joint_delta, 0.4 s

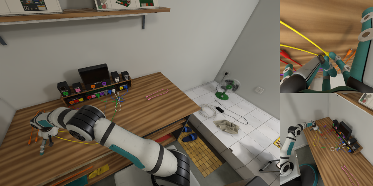R joints -47 58 62 -1 39 2, 592 568 39, 24 25 -94, 66 67 35, 25, tips 0 28 100, 112 -36 129, 9 13 147, -11 14 148, -111 -36 129. Torso joints 631. Base. Camera 18 156 783, 67 -30 -68, -41 -91 0

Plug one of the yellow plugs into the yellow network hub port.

R501499500500502499483t500500500i500500500m497496499r506494497l500500500 B500500500
